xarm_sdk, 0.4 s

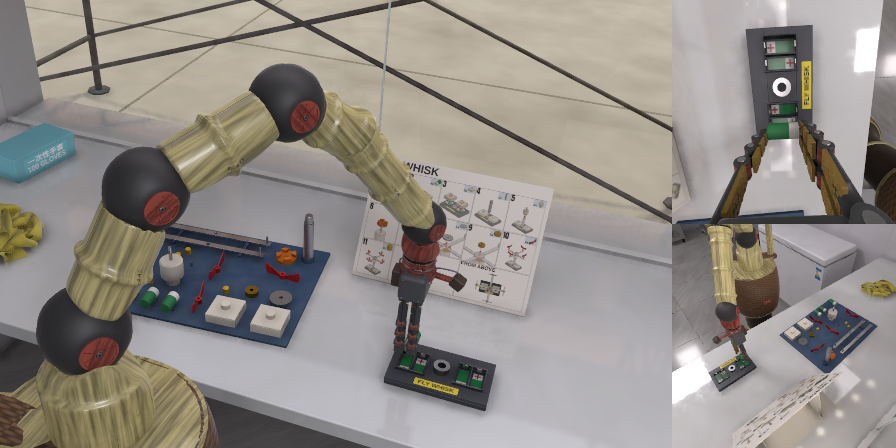R 541 -355 92, 1 0 -100, -100 -4 -1, 49. Base. Camera -560 -587 1094, 78 29 -55, 37 -93 4
arm.set_servo_cartesian([541.2, -354.7, 92.3, -179.3, -0.1, -87.9])
arm.set_gripper_position(313)
base.move(0.0, 0.0, 0.0)

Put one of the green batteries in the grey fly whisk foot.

arm.set_servo_cartesian([541.6, -354.2, 69.5, -179.4, -0.1, -87.9])
arm.set_gripper_position(256)
base.move(0.0, -0.1, 0.0)
